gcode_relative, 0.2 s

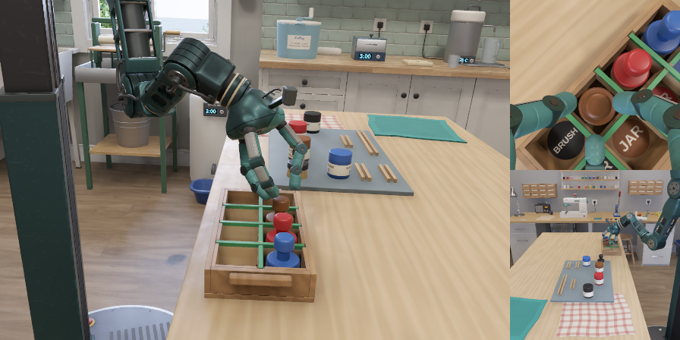R 283 -467 969, 23 -48 -85, -96 1 -27, 40, tips 0 -27 153, 23 13 153, -27 15 153. Base. Camera 36 -1094 1251, 30 89 -35, 95 -30 4

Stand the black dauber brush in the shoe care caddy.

G91 G1 X15.2 Y24.6 Z27.3 A-1.9 B-0.2 C2.3 S44.4
M100 (middle) 2.6 -1.6 -0.5
